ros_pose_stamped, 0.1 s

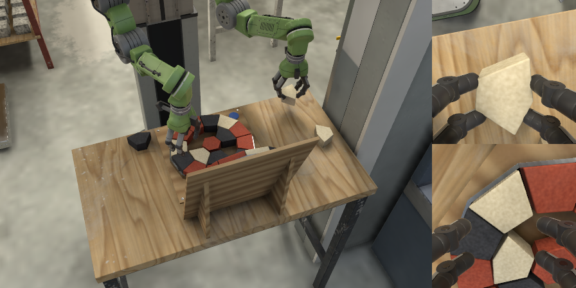R 493 -87 83, 1 0 -100, -66 75 -1, 60, tips 19 -38 147, 18 38 147, -18 39 147, -18 -38 147. L 398 326 83, 0 0 -100, 20 98 0, 43, tips 18 30 146, 18 -30 147, -18 -24 145, -18 26 146. Base. Camera 1379 -287 1161, -60 21 -77, 33 94 0
right_pose: {position: {x: 0.4933, y: -0.0872, z: 0.0826}, orientation: {x: -0.353, y: 0.935, z: -0.001, w: 0.005}}
right_gripper: {position: 0.0598}
right_thumb: {thumb_x: 0.0185, thumb_y: -0.0375, thumb_z: 0.1466}
right_index: {index_x: 0.0184, index_y: 0.0383, index_z: 0.1470}
right_middle: {middle_x: -0.0184, middle_y: 0.0387, middle_z: 0.1470}
right_ring: {ring_x: -0.0184, ring_y: -0.0380, ring_z: 0.1469}
left_pose: {position: {x: 0.3983, y: 0.3259, z: 0.0834}, orientation: {x: 0.101, y: 0.995, z: 0.002, w: 0.000}}
left_gripper: {position: 0.0434}
left_thumb: {thumb_x: 0.0184, thumb_y: 0.0296, thumb_z: 0.1463}
left_index: {index_x: 0.0184, index_y: -0.0298, index_z: 0.1465}
left_middle: {middle_x: -0.0184, middle_y: -0.0245, middle_z: 0.1452}
left_ring: {ring_x: -0.0184, ring_y: 0.0256, ring_z: 0.1456}
base: {forward: 0.0000, left: 0.0000, turn_left: 0.000}

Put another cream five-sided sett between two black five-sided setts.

right_pose: {position: {x: 0.4499, y: -0.1394, z: 0.0849}, orientation: {x: -0.501, y: 0.866, z: -0.001, w: 0.002}}
right_gripper: {position: 0.0595}
right_thumb: {thumb_x: 0.0185, thumb_y: -0.0370, thumb_z: 0.1465}
right_index: {index_x: 0.0184, index_y: 0.0377, index_z: 0.1470}
right_ring: {ring_x: -0.0184, ring_y: -0.0379, ring_z: 0.1469}
left_pose: {position: {x: 0.4220, y: 0.2736, z: 0.0905}, orientation: {x: 0.130, y: 0.991, z: 0.002, w: 0.000}}
left_gripper: {position: 0.0281}
left_thumb: {thumb_x: 0.0182, thumb_y: 0.0086, thumb_z: 0.1397}
left_index: {index_x: 0.0184, index_y: 0.0004, index_z: 0.1359}
left_middle: {middle_x: -0.0184, middle_y: -0.0025, middle_z: 0.1372}
left_ring: {ring_x: -0.0184, ring_y: 0.0016, ring_z: 0.1366}
base: {forward: -0.0002, left: -0.0001, turn_left: 0.000}
